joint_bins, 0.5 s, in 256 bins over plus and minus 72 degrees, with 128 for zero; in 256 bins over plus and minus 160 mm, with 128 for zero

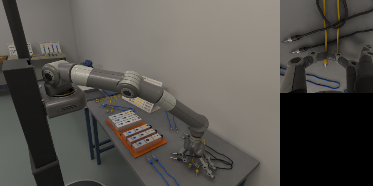R joints 56 86 27 45 -52 62 21, 568 -525 885, 1 -3 -100, 35 -94 3, 0, tips 0 -14 158, 30 117 163, 0 8 160, -30 117 163. Torso joints 984. Base. Camera -81 -865 1619, 56 72 -41, 80 -60 3

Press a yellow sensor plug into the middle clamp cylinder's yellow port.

131 117 131 138 125 131 130 0 128 131 127 128 120 134 128 125 126 128 117 136 128 128 128 128
